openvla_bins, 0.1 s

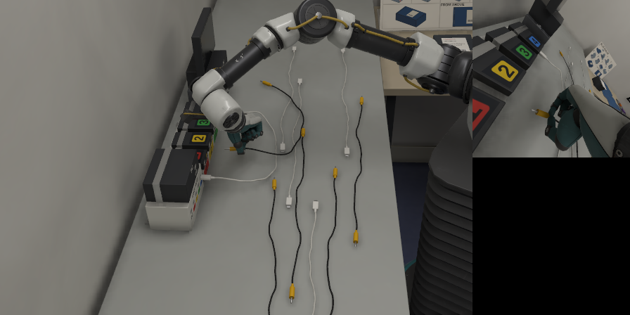R 23 -21 1528, 22 77 59, 26 -63 73, 0, tips 16 36 106, 19 49 108, 6 44 70, -10 41 62, -22 40 56. Base. Camera 1815, -8 -78 -62

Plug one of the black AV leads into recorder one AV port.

128 128 127 128 128 128 1 128 128 128 128 128 128 128 128 128 128 128 128 128 128 128 138 135 125
